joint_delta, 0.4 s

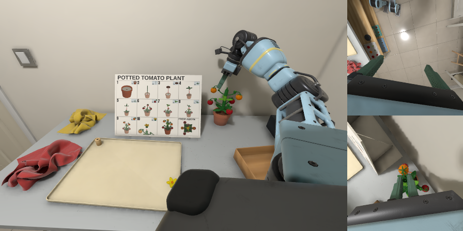R joints 117 98 -57 62 -92 102 -39, 315 -782 214, 31 2 -95, 6 -100 0, 13. L joints 20 138 38 90 139 -105 28, 412 339 412, 0 0 -100, 0 100 0, 110. Torso joints 357. Base. Head -60 32. Camera 176 -78 460, 42 -74 -53, -87 -50 0

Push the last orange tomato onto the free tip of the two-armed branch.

R487519462516536460501487 L499501500500501500501500
